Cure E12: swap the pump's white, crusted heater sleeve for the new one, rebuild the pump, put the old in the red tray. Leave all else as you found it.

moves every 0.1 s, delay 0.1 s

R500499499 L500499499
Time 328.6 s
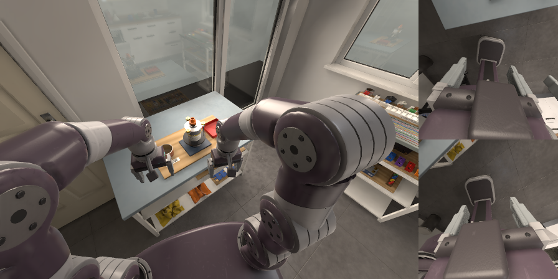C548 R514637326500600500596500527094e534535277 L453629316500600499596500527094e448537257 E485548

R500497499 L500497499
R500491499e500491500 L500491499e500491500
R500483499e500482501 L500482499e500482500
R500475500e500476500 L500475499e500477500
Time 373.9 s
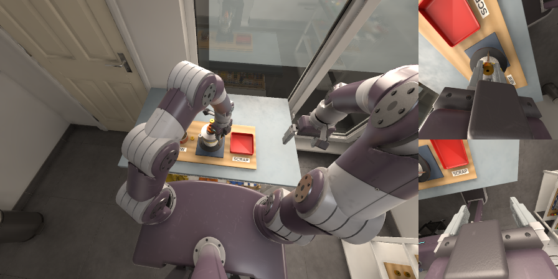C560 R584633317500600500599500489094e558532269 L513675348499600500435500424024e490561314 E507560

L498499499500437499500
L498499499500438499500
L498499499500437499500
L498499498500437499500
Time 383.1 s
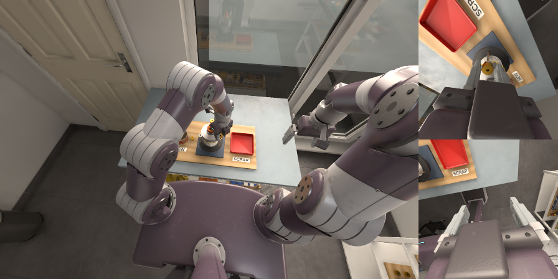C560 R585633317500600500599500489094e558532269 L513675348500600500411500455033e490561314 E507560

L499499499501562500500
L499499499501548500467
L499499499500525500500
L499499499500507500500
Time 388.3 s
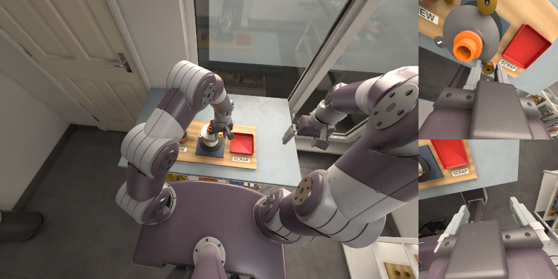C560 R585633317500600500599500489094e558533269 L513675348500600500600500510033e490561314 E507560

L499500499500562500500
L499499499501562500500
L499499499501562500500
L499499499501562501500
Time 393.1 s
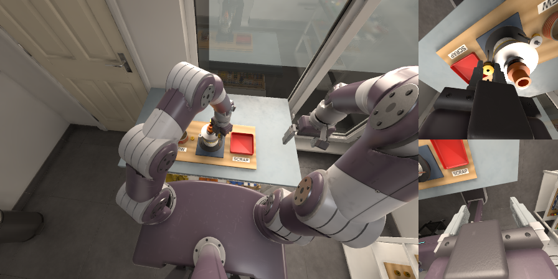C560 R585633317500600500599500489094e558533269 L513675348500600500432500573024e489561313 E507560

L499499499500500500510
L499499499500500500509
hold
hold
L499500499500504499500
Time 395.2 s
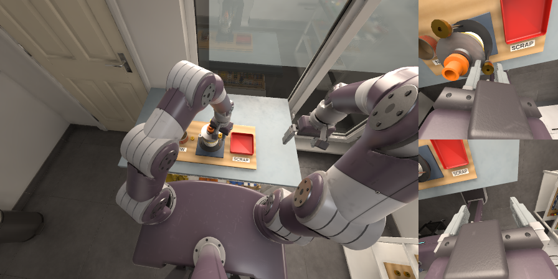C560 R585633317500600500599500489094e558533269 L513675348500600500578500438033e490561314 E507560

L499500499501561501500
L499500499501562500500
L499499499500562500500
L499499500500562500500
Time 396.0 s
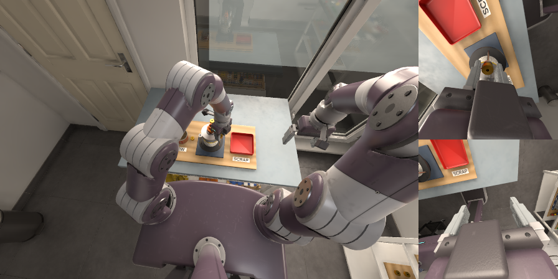C560 R585633317500600500599500489094e558533269 L513675348500600500423500436033e490561314 E507560

L500499499501562500500
L499499499500558500467
L498499499500537500500
L499499499500515500500
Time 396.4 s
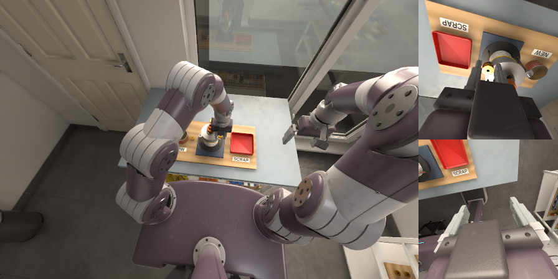C560 R585633317500600500599500489094e558533269 L513675348500600500402500517025e490561314 E507560

hold
L499499499500496500500
L499499499500475500500
L499499499500452500500
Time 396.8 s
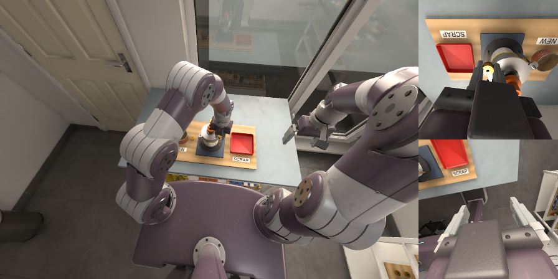C560 R585633317500600500599500489094e558533269 L513675348500600500404500529024e490561314 E507560

L499499500500441499500
L499499500500438499500
L499499499500438499500
L498499499500438499500
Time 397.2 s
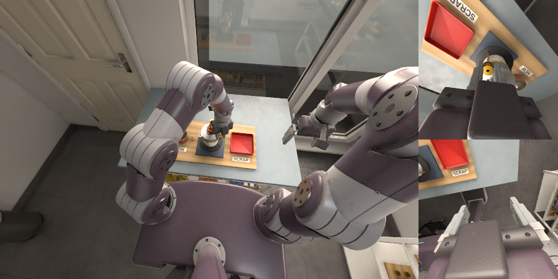C560 R584633317500600500599500489094e558533269 L513675348500600500411500454024e489561314 E507560

L498499499500438499500
L498499499500438499500
L498499499500438499500
L498499499500438499500
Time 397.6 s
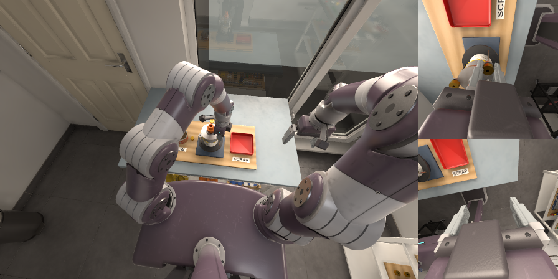C560 R584633317500600500599500489094e558533269 L513675348500600500479500402024e489561313 E507560

L498499499500438499500
L498499498499438499500
L498499498499438499500
L498499498499438499500
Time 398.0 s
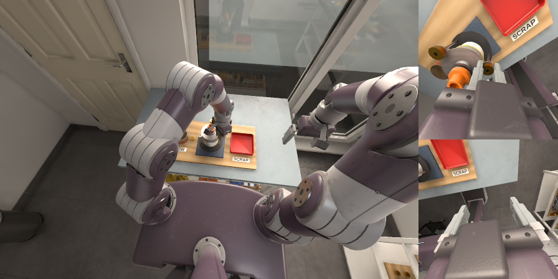C560 R584633317500600500599500489094e558533269 L513675348500600500562500422024e489561313 E507560

L498499498499438499500
L498499498499439499500
L498499498499438499500
L499499498499438499500
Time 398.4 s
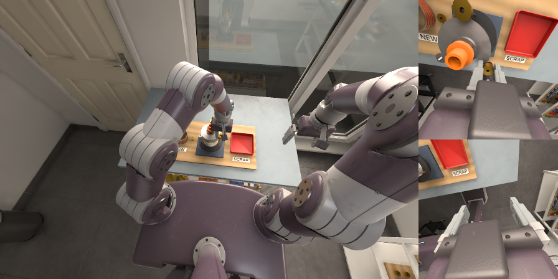C560 R584633317500600500599500489094e558533268 L513674348499600500600501499024e490561313 E507560

L499499498500438499500
L499499498500438499500
L499499498500438499500
L499499498500438499500
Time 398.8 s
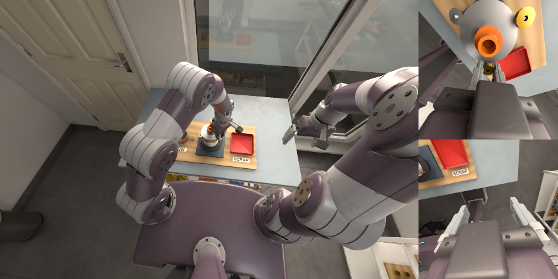C560 R585633317500600500599500489094e558533268 L513674348499600500564501577024e490561313 E507560

L500499498500439499500
L500499498500438499500
L500499499500438499500
L500499499500442499500
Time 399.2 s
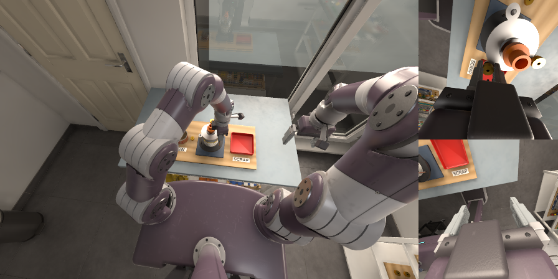C560 R585633317500600500599500489094e558533268 L513674348499600500481500598024e490561313 E507560

L499496499500463499500
L499494499500485500500
L499495499
hold
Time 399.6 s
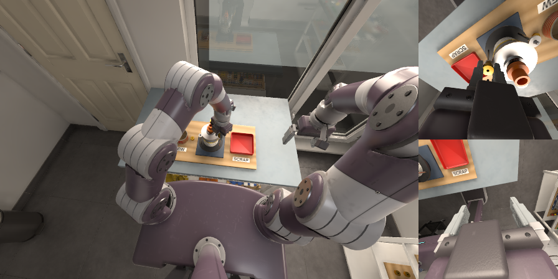C560 R585633317500600500599500489094e558533269 L513673348500600500432500573024e489561313 E507560

hold
hold
L501485497501505500500
L504474494501513500500
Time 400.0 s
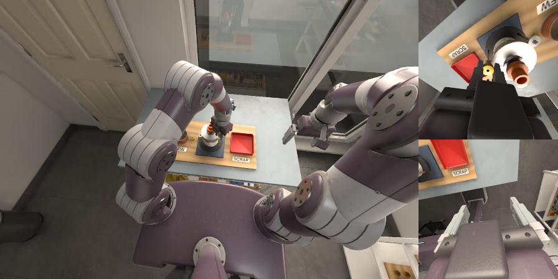C560 R585633317500600500599500489094e558533269 L513673348500600499432500574024e489561313 E507560

L511480486500529500500
L517499478500544500500
L521523475500553500500
L522541476500554500500
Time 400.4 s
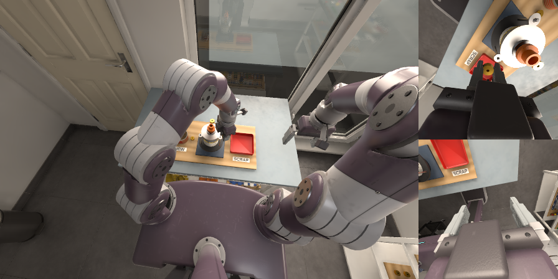C560 R585633317500600500599500489094e559533269 L519668342500600501474499596024e490556308 E507560

L519554479500547500500
Re500501500 L515561483500538499500e530541512
L509566487500527499500
L505565492500516499500
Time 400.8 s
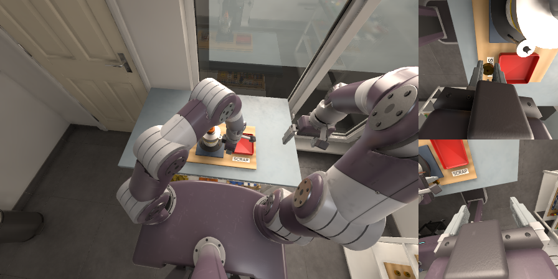C560 R584633317500600500599500489094e558533269 L526691334499600499536501593024e501570310 E507560

L502559495501508499500
L500548498
L499533499
L499521499
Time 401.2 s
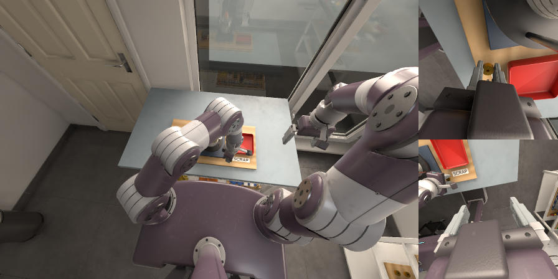C560 R584633317500600500599500489094e558533268 L527714333499600500546501589024e509589315 E507560

L499510499
hold
hold
hold
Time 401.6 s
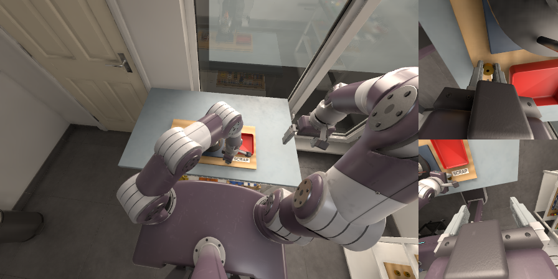C560 R585633317500600500599500489094e558533269 L528717333500600500546500589024e510594316 E507560

L499502500500499500510
L499502500500499500509
hold
hold
hold
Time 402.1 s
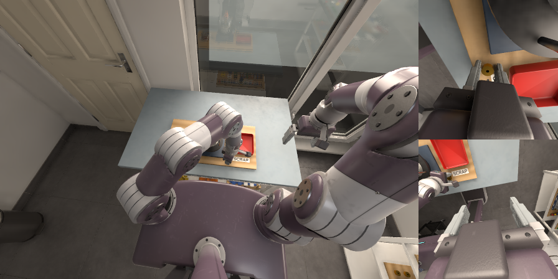C560 R585633317500600500599500489094e558533269 L527717333500600500545500589033e510595316 E507560

hold
L499492499
L499478499
L499460501500504499500
L498446503500510500500
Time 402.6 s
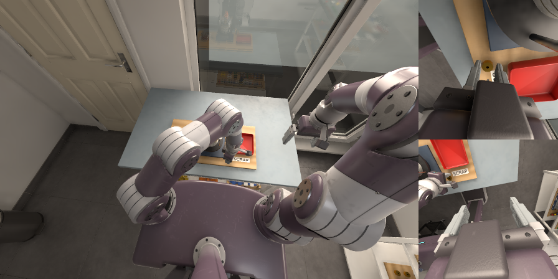C560 R584633317500600499599500489094e558533269 L527712333500600500546500589033e509591315 E507560

L498439508500520500500
L499437514500533501500
L499443518500543501500
L498453521500550501500
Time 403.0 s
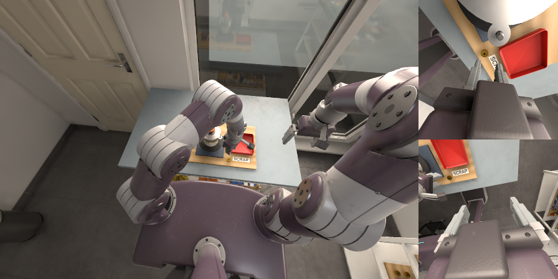C560 R585633317500600500599500489094e558533269 L528687337500600501574499567033e503572312 E507560

L497463521500554501500
L495470521500556501500
L494476520500555501500
L493480520501555501500
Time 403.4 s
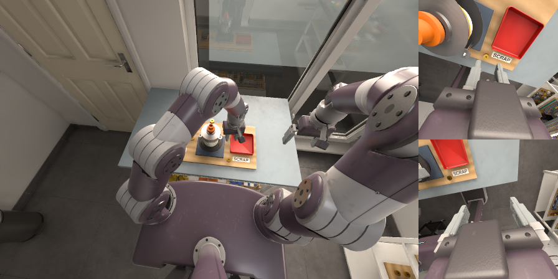C560 R585633317500600500599500489094e558533269 L526673346500600500600500497033e497563311 E507560

L493484519501556501500
L491487519501557501500
L490489518500557501500
L488491517500556500500
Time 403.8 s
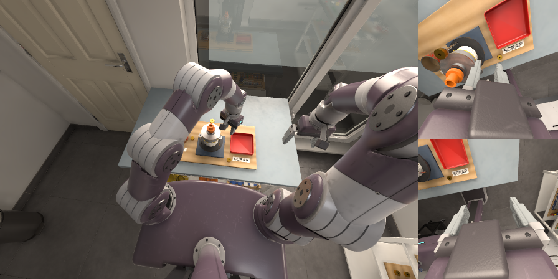C560 R585633317500600500599500489094e558533269 L524667354500600500567500426033e493562313 E507560

L488493516501557500500
L486494515501557500500
L485495515501557501500
L484497514501557501500
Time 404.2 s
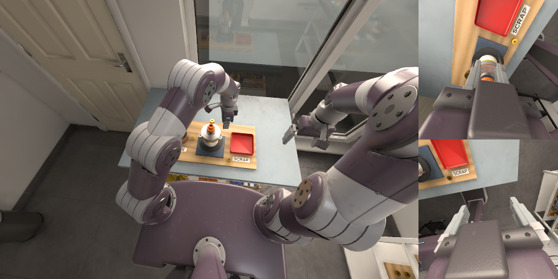C560 R585633317500600500599500489094e558533269 L519664361500600500493500400033e490562316 E507560

L483499514501557501500
L483499513501557500500
L481500512501557500500
L479501511501557501500
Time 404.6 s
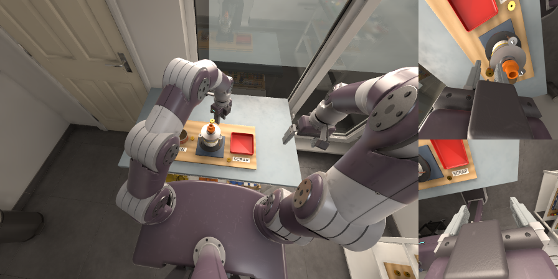C560 R585633317500600500599500489094e558533268 L512664367500600500422500437033e486563319 E507560

L479502510501555501500
L479503509500553500500
L484502506500540500500
L492501502501520500500
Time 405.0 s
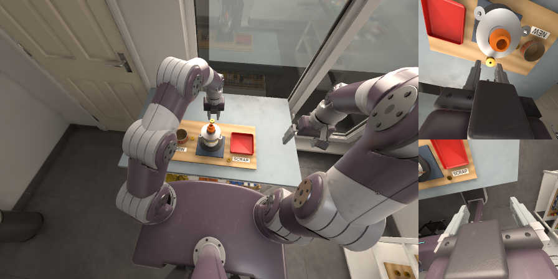C560 R585633317500600500599500489094e558533268 L504665372500600499400500508033e482564322 E507560

hold
L499499499
hold
L499505499
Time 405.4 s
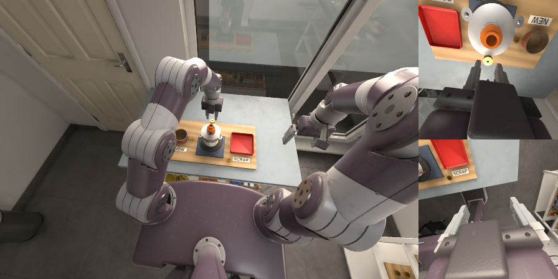C560 R585633317500600500599500489094e558533268 L503665372500600500402500518033e481564322 E507560

L500515499
L500522499
L500522500
L500516500
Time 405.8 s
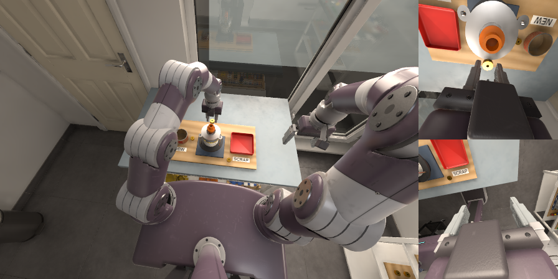C560 R585633317500600500599500489094e558533268 L503672372500600500402500518033e482567324 E507560

L499508499
L499502498500500500467
hold
hold
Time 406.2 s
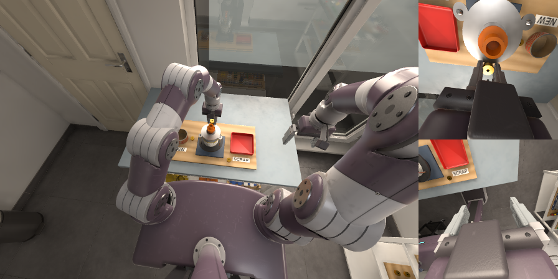C560 R585633317500600500599500489094e558533268 L503675372500600500402500518025e483570326 E507560

hold
L499499499500487500500
L499499499500463500500
L499499499500444500500
L499499499500437499500
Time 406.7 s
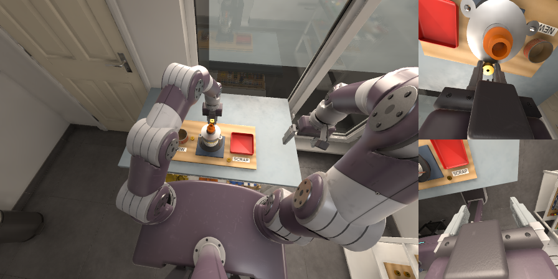C560 R585633317500600500599500489094e558533268 L503675372500600500400500496025e483570325 E507560

L499499499499436499500
L499499499499437499500
L499499499500438499500
L499499499500437499500
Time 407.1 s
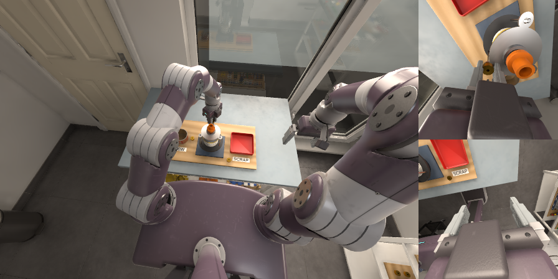C560 R585633317500600500599500489094e558533268 L503675372500600500441500419025e483570325 E507560

L499499499500437499500
L499499499500437499500
L499499499500437499500
L499499499500438499500
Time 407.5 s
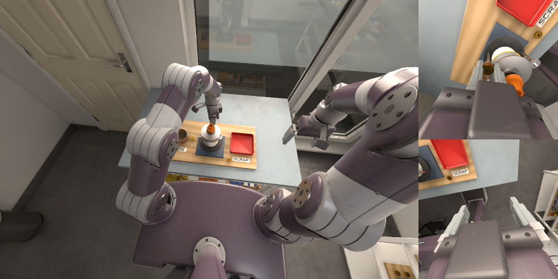C560 R585633317500600500599500489094e558533268 L503675372499600500527500404025e483570325 E507560

L499499499500438499500
L499499499500438499500
L499499499500437499500
L499499499500437499500
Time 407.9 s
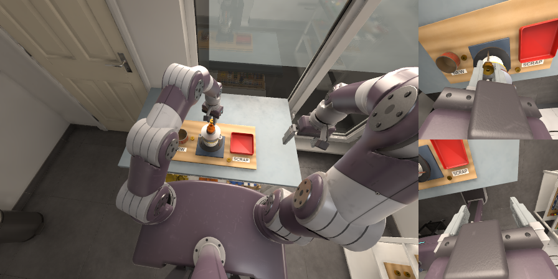C560 R585633317500600500599500489094e558533268 L503675372499600500592501460025e483570325 E507560

L499499499500437498500
L499499499500437498500
L499499499500438499500
L499499499500438499500
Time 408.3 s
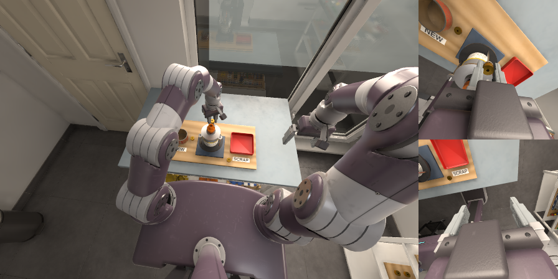C560 R584633317500600500599500489094e558533268 L503675372499600500588501547025e483570325 E507560

L499499499501437499500
L499499499501437499500
L499499499501437499500
L499499499501437499500
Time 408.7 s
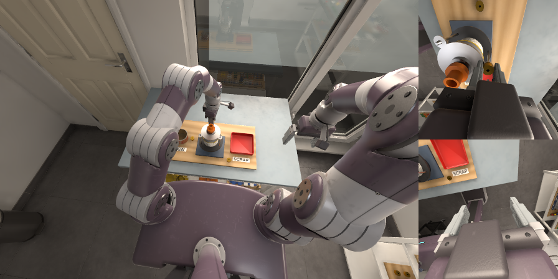C560 R585633317500600500599500489094e558533268 L503675372499600499519501598025e483570325 E507560

L499499499500438499500
L499499499500438499500
L499499499500450499510
L499499499500474499508
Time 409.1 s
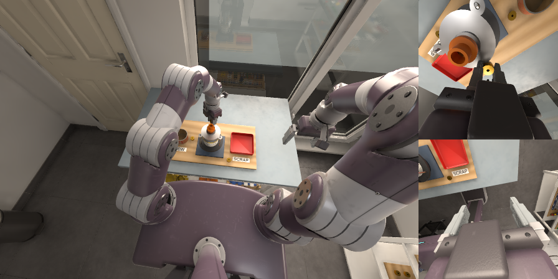C560 R585633317500600500599500489094e558533268 L503675372500600500435500576025e483570325 E507560

hold
hold
L500499499501512500500
L500499499501532501500
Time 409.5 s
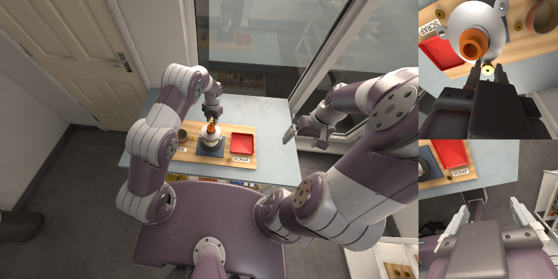C560 R585633317500600500599500489094e558533268 L503675372500600500420501559033e483570325 E507560

L499499499500548501500
L499500499500554500500
L499500499500555500500
L499499499500555500500
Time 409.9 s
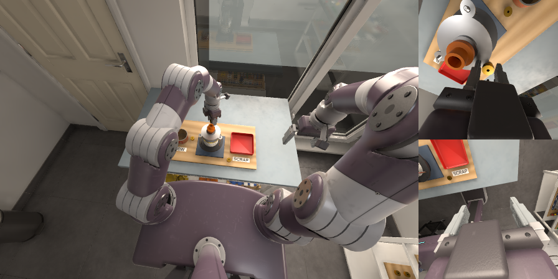C560 R585633317500600500599500489094e558533268 L503675372500600500466500594033e483570325 E507560

L499499499500555500500
L499499499501555500500
L499499499501555500500
L500499499500555501500
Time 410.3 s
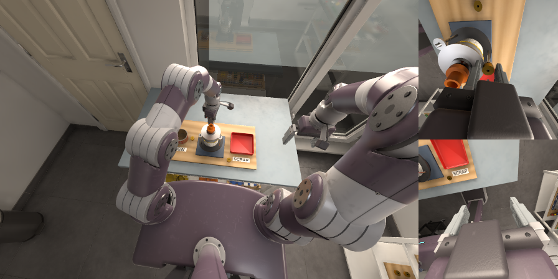C560 R585633317500600500599500489094e558533268 L503675372500600500542500591033e483570325 E507560

Re500501501 L499499499500555501500e502498503
L499499499500555500500
L499499499500554500500
L499499499501554500500
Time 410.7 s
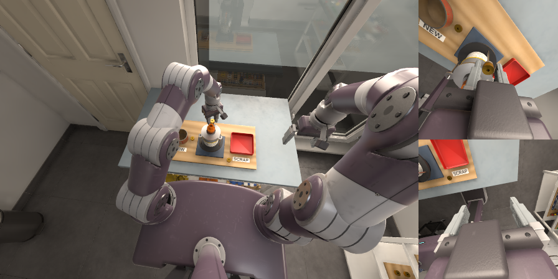C560 R585633317500600500599500489094e558533268 L503676372500600500594500534033e483570326 E507560

L500499499501555500500
L499499499501555501500
L499499499500543501467
L499499499500522500500
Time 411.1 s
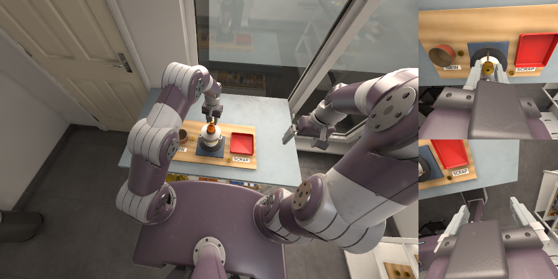C560 R585633317500600500599500489094e558533268 L503676372500600500591500458033e483570326 E507560

hold
hold
L500499499500488500500
L500499499500467500500
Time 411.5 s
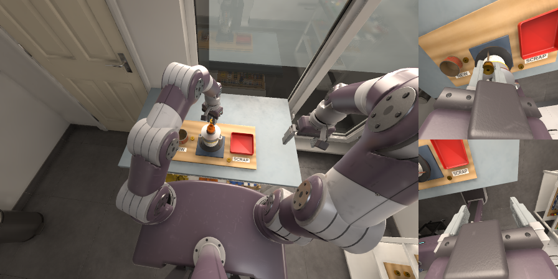C560 R585633317500600500599500489094e558533268 L503675372500600500580500441024e483570326 E507560

L500499499500452499500
L499499499500446499500
L499499499500445499500
L499499499500445499500
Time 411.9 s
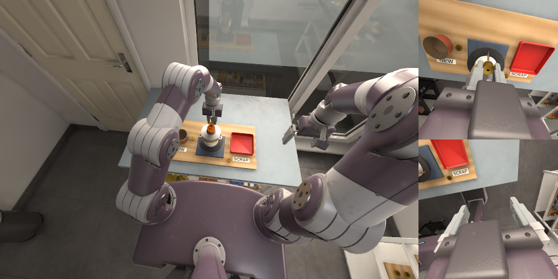C560 R585633317500600500599500489094e558533268 L503675372500600500600500495024e483570326 E507560

L499499499500445499500
L499499499500446498500
L499499499500445498500
L499499499500445499500
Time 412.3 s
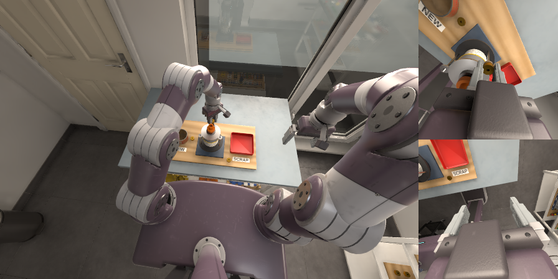C560 R584633317500600500599500489094e558533268 L503675372499600500574501567024e483570326 E507560

L499499499500445499500
L499499499500445499500
L498499499500445499500
L498499499500446499500
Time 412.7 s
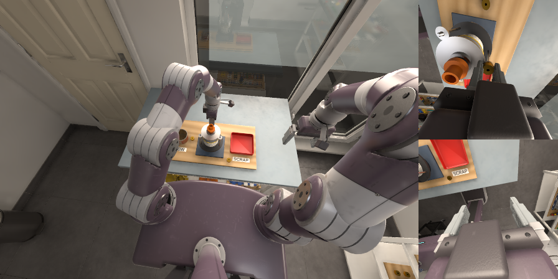C560 R585633317500600500599500489094e558533268 L503675372500600500504500600024e483570326 E507560

L498499499500445500500
L498499498500445500500
L498499498500457500500
L499499498500478500500
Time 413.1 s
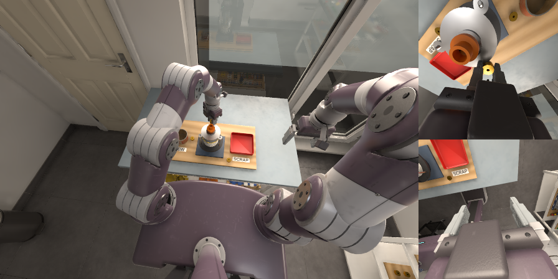C560 R584633317500600500599500489094e558533268 L503675372500600500433500574024e483570325 E507560

hold
hold
hold
L499499498500500500510
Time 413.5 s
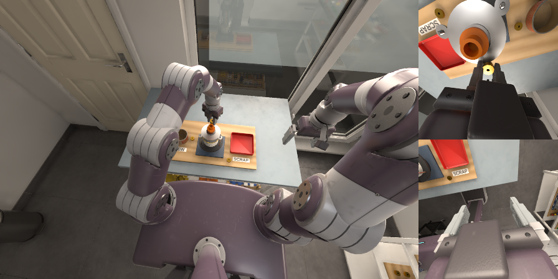C560 R585633317500600500599500489094e558533268 L503675372500600500419500559024e483570325 E507560

L499499498500500500509
hold
L499499499
L499499500500514500500
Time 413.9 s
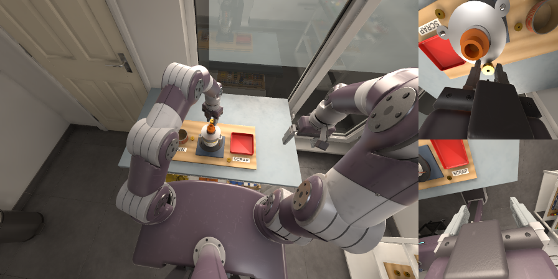C560 R585633317500600500599500489094e558533268 L503675372500600500419500559033e483570326 E507560

L499499500500537500500
L499499499500555500500
L499500499500561500500
L499499499501562500500
